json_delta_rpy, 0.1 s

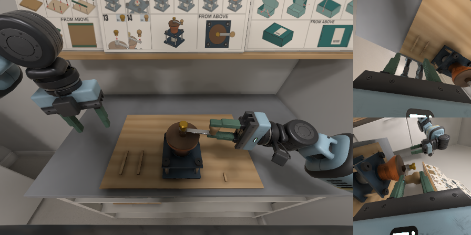R 400 -101 1076, 12 99 0, 0 0 100, 38. L 406 232 1086, 0 0 -100, 25 -97 0, 60. Base. Head 0 46. Camera 176 0 1351, 70 0 -72, 0 -100 0

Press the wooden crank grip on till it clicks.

{"right": {"position": {"x": 5.4, "y": 0.9, "z": 0.0}, "rotation": {"roll": 0.0, "pitch": 0.0, "yaw": 3.6}, "grip": 0.00}}
